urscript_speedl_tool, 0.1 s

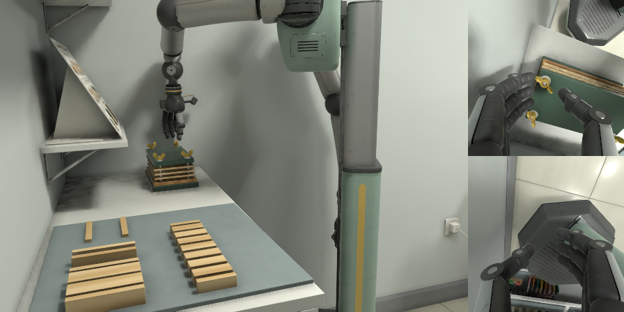R 422 724 1534, -1 100 0, 56 1 -83, 31, tips 0 -25 145, 23 23 146, 0 24 147, -23 23 146. L -221 228 1499, -1 100 5, 53 5 -85, 35, tips 0 27 145, 23 -25 147, 0 -26 146, -23 -25 147. Base. Camera 1236, -1 21 98, 100 3 0

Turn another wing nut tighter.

speedl(in_tool([0.000, 0.000, 0.000, 0.00, 0.00, 0.00]), a=5) # right
rq_move(193) # right
set_thumb([0.000, 0.000, 0.000]) # right
set_index([0.000, 0.000, 0.000]) # right
set_middle([0.000, 0.000, 0.000]) # right
set_ring([0.000, 0.000, 0.000]) # right
speedl(in_tool([0.001, 0.000, 0.034, 0.00, 0.03, -0.19]), a=5) # left
rq_move(192) # left
set_thumb([0.000, -0.030, 0.000]) # left
set_index([0.000, 0.032, 0.000]) # left
set_middle([0.000, 0.023, 0.000]) # left
set_ring([0.000, 0.033, -0.002]) # left
set_base([0.000, 0.000, 0.00])
